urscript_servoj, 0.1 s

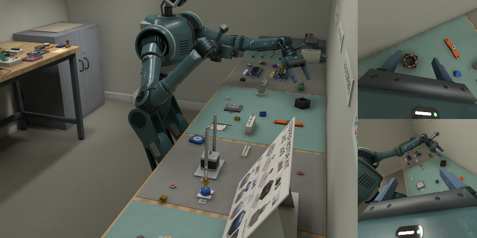R joints 21 55 15 116 -52 82 -31, 376 -239 349, 18 95 -26, 97 -22 -10, 110. L joints 65 33 -55 75 -110 61 -9, 664 151 147, 52 -44 -73, -65 -76 0, 80. Torso joints 419. Base. Camera 703 -1750 714, -31 87 -40, 94 33 0
servoj([0.3752, 0.9669, 0.2618, 2.0172, -0.9151, 1.4253, -0.5459]) # right
rq_move(0) # right
servoj([1.1365, 0.5769, -0.9571, 1.3098, -1.9173, 1.0668, -0.1510]) # left
rq_move(70) # left
set_torso([0.419])
set_base([0.000, 0.000, 0.0000])

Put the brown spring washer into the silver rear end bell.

servoj([0.3742, 0.9666, 0.2628, 2.0158, -0.9146, 1.4263, -0.5471]) # right
servoj([1.1370, 0.5759, -0.9577, 1.3093, -1.9182, 1.0670, -0.1503]) # left
set_base([0.003, 0.010, -0.0009])
